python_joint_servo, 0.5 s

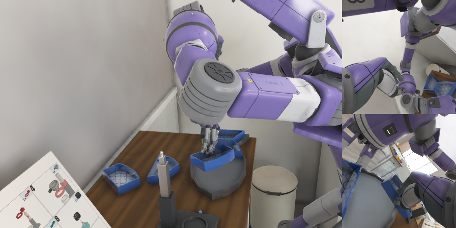R joints 89 35 -69 101 122 -71 -98, 386 27 889, -2 51 -86, -79 53 33, 0, tips 16 38 124, 22 52 126, 5 51 124, -12 48 122. L joints 138 43 -76 114 133 -57 -50, 384 -26 1171, 25 -37 -90, 46 86 -22, 16, tips 15 -31 125, 21 -63 125, 4 -62 125, -13 -63 121. Torso joints 381. Base. Camera 206 916 1417, 29 -87 -39, -96 -28 -8
right.servo_j([1.550, 0.617, -1.211, 1.757, 2.126, -1.239, -1.716])
right.gripper.move(0.000)
right.move_thumb(0.016, 0.038, 0.124)
right.move_index(0.022, 0.052, 0.126)
right.move_middle(0.005, 0.051, 0.124)
right.move_ring(-0.012, 0.048, 0.122)
left.servo_j([2.411, 0.756, -1.318, 1.988, 2.318, -0.992, -0.870])
left.gripper.move(0.016)
left.move_thumb(0.015, -0.031, 0.125)
left.move_index(0.021, -0.063, 0.125)
left.move_middle(0.004, -0.062, 0.125)
left.move_ring(-0.013, -0.063, 0.121)
torso.move(0.381)
base.move(0.000, 0.000, 0.000)

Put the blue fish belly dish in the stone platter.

right.servo_j([1.583, 0.536, -1.239, 1.650, 2.216, -1.588, -1.945])
right.move_thumb(0.019, 0.073, 0.105)
right.move_index(0.018, 0.029, 0.114)
right.move_middle(0.005, 0.046, 0.121)
right.move_ring(-0.010, 0.040, 0.117)
left.servo_j([2.411, 0.756, -1.319, 1.989, 2.317, -0.992, -0.870])
left.gripper.move(0.017)
left.move_thumb(0.015, -0.032, 0.125)
left.move_index(0.022, -0.063, 0.125)
left.move_middle(0.005, -0.063, 0.125)
left.move_ring(-0.013, -0.062, 0.121)
